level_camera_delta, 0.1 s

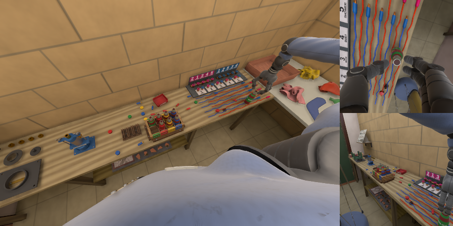R 718 735 702, 0 100 0, 56 0 -83, 35, tips 0 -30 176, 15 28 178, -15 28 178. Base. Head -15 57. Camera 1725, -1 84 54, 100 1 0

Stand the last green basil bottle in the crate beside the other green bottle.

R500516501500500500500t500500500i500500500m500500500 B500500500
